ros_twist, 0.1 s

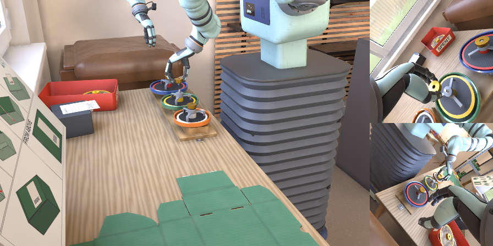R 381 -350 192, 0 0 -100, -13 99 0, 42, tips 13 12 104, 20 67 105, 5 66 105. L 346 -54 127, 0 0 -100, -98 19 0, 22, tips 12 -20 105, 21 -53 106, 4 -55 105. Base. Camera 671 1127 529, -25 -87 -42, -96 29 -2

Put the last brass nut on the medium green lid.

right_twist: {linear: {x: 0.000, y: 0.000, z: 0.000}, angular: {x: 0.00, y: 0.00, z: 0.00}}
right_gripper: {position: 0.042}
right_thumb: {thumb_x: 0.000, thumb_y: 0.000, thumb_z: 0.000}
right_index: {index_x: 0.000, index_y: 0.000, index_z: 0.000}
right_middle: {middle_x: 0.000, middle_y: 0.000, middle_z: 0.000}
left_twist: {linear: {x: -0.018, y: -0.010, z: -0.050}, angular: {x: 0.01, y: 0.00, z: 0.40}}
left_gripper: {position: 0.007}
left_thumb: {thumb_x: 0.000, thumb_y: 0.000, thumb_z: 0.000}
left_index: {index_x: 0.000, index_y: 0.000, index_z: 0.000}
left_middle: {middle_x: 0.000, middle_y: 0.000, middle_z: 0.000}
cmd_vel: {linear: {x: 0.000, y: 0.000}, angular: {z: 0.00}}
